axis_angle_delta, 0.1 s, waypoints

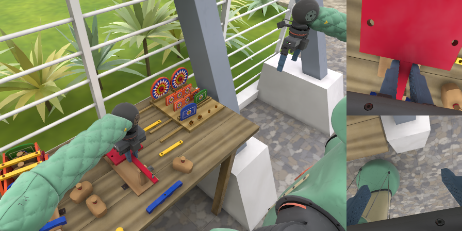R 449 -439 303, 0 0 -100, 0 -100 0, 110. L 639 241 92, 1 0 -100, 1 -100 0, 17. Base. Camera 103 526 833, 54 -50 -67, -68 -73 0

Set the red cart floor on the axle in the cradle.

right position: 0.0 0.0 0.0; rotation: -0.71 -0.70 -0.02 0.1
left position: -0.1 0.0 -0.6; rotation: -0.09 0.77 -0.63 1.2; gripper: 0.0
base: 0.0 0.0 0.0
